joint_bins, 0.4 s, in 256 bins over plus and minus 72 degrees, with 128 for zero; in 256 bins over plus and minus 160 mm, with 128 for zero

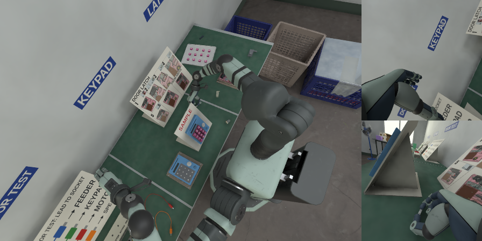R joints 92 29 5 61 -55 -48 -39, 465 -218 16, -49 29 -82, 50 87 1, 8, tips 15 24 91, 15 52 92, 6 37 57, -9 34 51. L joints 150 76 73 120 71 12 -63, 494 345 432, 49 16 -86, -86 21 -46, 81, tips 13 10 103, 18 -89 104, 3 -89 105, -11 -90 102. Torso joints 728. Base. Camera 127 189 1093, 33 -24 -91, -86 -48 -19

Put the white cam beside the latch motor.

132 128 126 132 128 129 128 16 128 128 128 128 128 128 128 128 128 128 128 128 128 128 128 128 128 128 128 255 128 128 128 128 128 128 128 128 128 128 128 128 128 128 128 128
